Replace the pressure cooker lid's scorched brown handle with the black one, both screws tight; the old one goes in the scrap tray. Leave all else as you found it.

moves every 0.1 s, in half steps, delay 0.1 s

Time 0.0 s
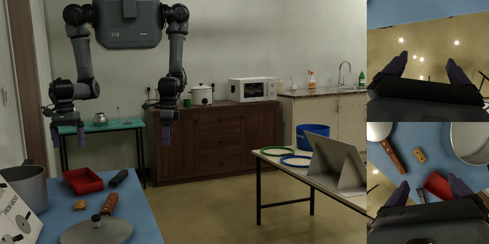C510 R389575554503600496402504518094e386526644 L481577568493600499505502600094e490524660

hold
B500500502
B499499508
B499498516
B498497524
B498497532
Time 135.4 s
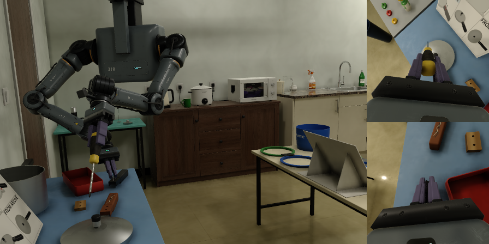C510 R421618587531571437410500456010e325539636 L431561496499579438419535546029e464543602

hold
hold
R500508500
R500514500
hold
R500502500500502500510
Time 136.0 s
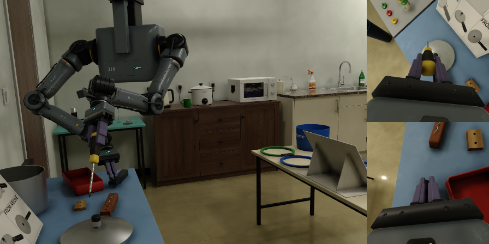C510 R421619587531571437410500456010e326539636 L431561496499579438419535546029e464543602

hold
hold
hold
hold
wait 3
R500480500500500500540
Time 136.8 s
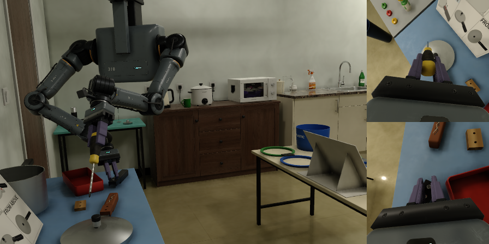C510 R421619587531571436410500457020e326540636 L431561496499579438419535546029e464543602

R501462496500500500540
R503460478500506500540
R507470452500512500540
R515484419500520500540
R518496391500528500529
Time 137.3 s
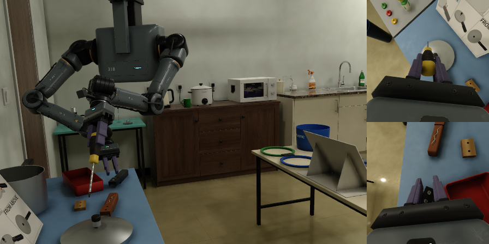C510 R421612582528571435408500461034e325538635 L431561496499579438419535546029e464543602

R521502380500532500500
R521504381500534500500
R517502397500530500500
R514502419500522500500
R507502452500514500500
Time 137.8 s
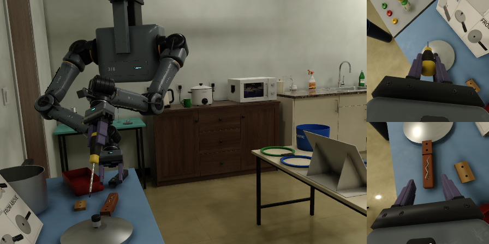C510 R426612552508571430401500489063e344544627 L431561496499579438419535546029e464543602

R502500482
R499500496
hold
hold
hold
